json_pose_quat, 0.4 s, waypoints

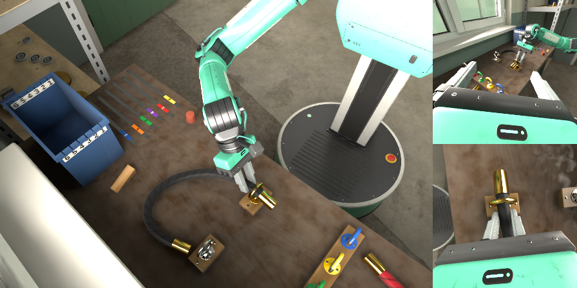R 627 -100 60, 15 47 -87, 99 -3 15, 23. L 483 276 275, 56 -81 -17, -82 -53 -20, 110. Camera 927 88 805, -39 -37 -84, -62 78 -6
{"right": {"position": [0.627, -0.100, 0.060], "rotation": [0.117, -0.682, -0.686, -0.225], "gripper": 0.023}, "left": {"position": [0.483, 0.276, 0.275], "rotation": [0.239, 0.637, -0.421, 0.600], "gripper": 0.110}}

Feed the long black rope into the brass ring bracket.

{"right": {"position": [0.628, -0.093, 0.059], "rotation": [0.118, -0.681, -0.686, -0.228], "gripper": 0.000}, "left": {"rotation": [0.239, 0.636, -0.422, 0.600]}}
